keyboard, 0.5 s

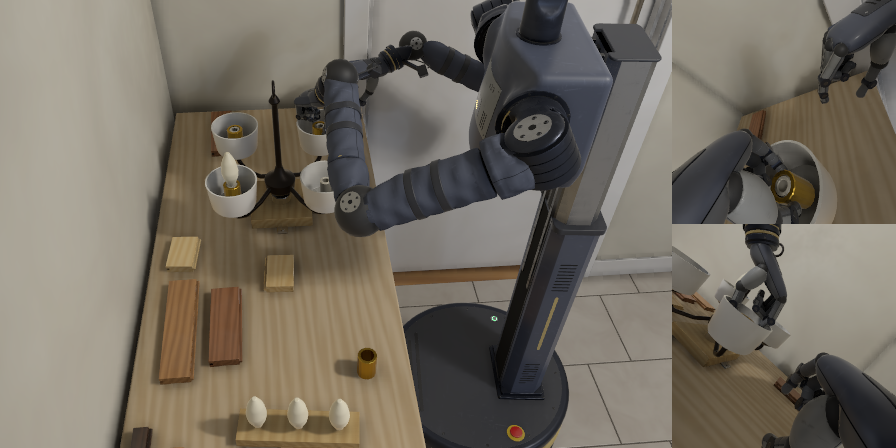R 32 932 1417, -48 85 -23, -77 -53 -36, 32, tips 15 14 124, 15 79 126, 6 44 74, -10 40 66, -21 39 60. L -34 900 1264, 0 100 0, 54 0 -84, 19, tips 13 -24 124, 15 -70 125, 6 -45 69, -10 -42 61, -22 -41 56. Base. Camera 1894, 0 69 72, 100 0 0

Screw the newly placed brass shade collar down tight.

L> x18 thumb -4 -12 -3 index 5 12 -4
